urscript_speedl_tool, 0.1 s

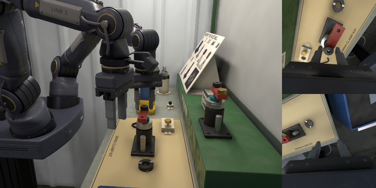R -58 235 519, -1 100 0, -35 0 -94, 48. L 11 290 751, -1 100 1, -97 -1 -23, 38. Base. Camera 442, 0 31 95, 100 0 0

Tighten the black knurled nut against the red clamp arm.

speedl(in_tool([0.000, 0.000, 0.000, 0.00, 0.00, 0.00]), a=5) # right
rq_move(143) # right
speedl(in_tool([0.000, 0.000, 0.000, 0.00, 0.00, 0.00]), a=5) # left
rq_move(255) # left
set_base([0.000, 0.000, 0.00])
